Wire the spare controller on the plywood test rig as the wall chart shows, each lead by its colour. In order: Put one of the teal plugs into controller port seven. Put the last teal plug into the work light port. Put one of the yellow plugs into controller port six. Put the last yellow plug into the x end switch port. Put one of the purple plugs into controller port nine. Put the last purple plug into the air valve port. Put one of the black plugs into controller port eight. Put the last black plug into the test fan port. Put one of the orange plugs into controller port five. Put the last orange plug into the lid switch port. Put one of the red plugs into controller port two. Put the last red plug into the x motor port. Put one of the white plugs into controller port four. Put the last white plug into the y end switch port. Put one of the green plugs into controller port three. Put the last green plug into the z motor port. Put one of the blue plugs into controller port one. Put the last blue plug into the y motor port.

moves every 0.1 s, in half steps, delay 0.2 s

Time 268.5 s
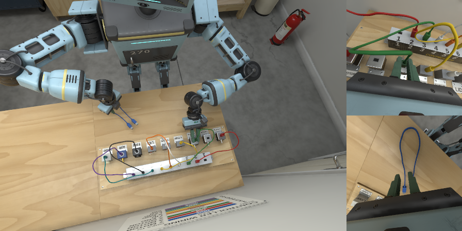C570 R443732338500600499549501587021e371648340 L546733299515565426402499480015e606692376

L500508500502500501500
L498506499
hold
hold
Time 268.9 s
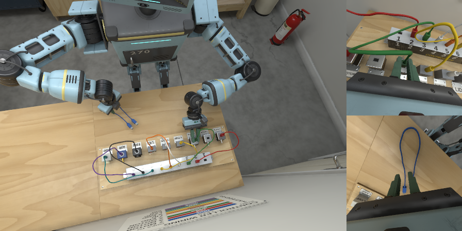C570 R442732338500600500549500587021e371648340 L546733299514565425402499480015e606692377

hold
R501510498 L500506500502500501515
R504524498502502501500e505524489
R504542498502504501500e505542486 Le500498497
R504554498
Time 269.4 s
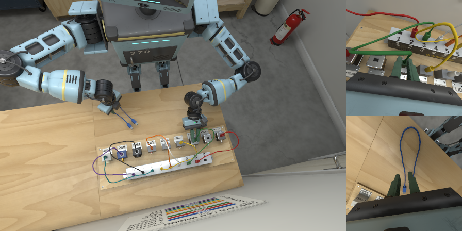C570 R443733338500600499549501587021e372648340 L546733299514566426402499480018e606692377

R504552498498502499500
R503550500
R501534498
R500522500500500500479
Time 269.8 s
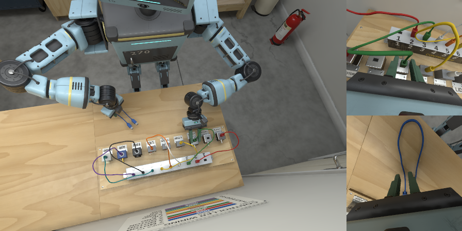C570 R444743337500600500551500586021e374656337 L546734299514566426402499480030e606692376

hold
hold
hold
R498496499
